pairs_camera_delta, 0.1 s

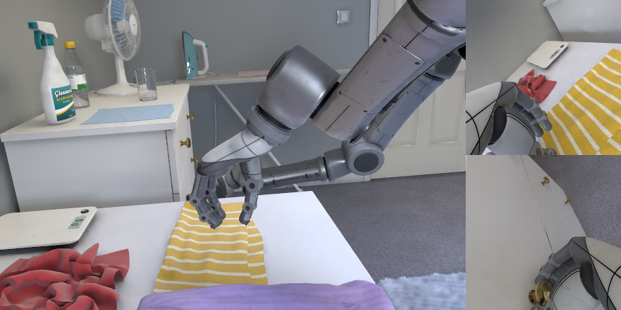R -137 144 1323, -94 33 -12, 5 46 88, 29, tips 14 26 134, 25 71 135, 6 71 135, -11 69 132. L -2 93 621, 6 96 29, 97 1 -24, 24, tips 15 -31 135, 25 -70 135, 7 -71 135, -12 -71 131. Base. Camera 581, -6 -95 -29

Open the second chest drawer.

R: position x=+0 y=-1 z=+0 rotation rx=+0.0 ry=-0.1 rz=+0.1 grip=-7 thumb thumb_x=+1 thumb_y=+4 thumb_z=+0 index index_x=+0 index_y=-5 index_z=+0 middle middle_x=+0 middle_y=-4 middle_z=+0 ring ring_x=+0 ring_y=-5 ring_z=+0 | L: position x=+0 y=+0 z=+0 thumb thumb_x=+0 thumb_y=+0 thumb_z=+0 index index_x=+0 index_y=+0 index_z=+0 middle middle_x=+0 middle_y=+0 middle_z=+0
